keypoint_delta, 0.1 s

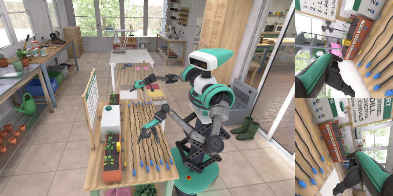R -81 688 1345, -24 79 56, -95 -6 -32, 72, tips 15 -12 123, 15 105 124, 6 44 74, -10 40 67, -21 39 60. L 22 695 703, 3 80 -59, 99 5 11, 71, tips 15 12 123, 15 -104 124, 6 -44 74, -10 -40 66, -21 -39 60. Base. Camera 864, 1 49 87, 100 -3 0

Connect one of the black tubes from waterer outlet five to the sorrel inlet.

R502507504513498499512507502t500500500i500500501m500500500r500500500l500500500 L500500500504501500495500499t500500500i500498500m500500500r500500500l500500500 B500500500
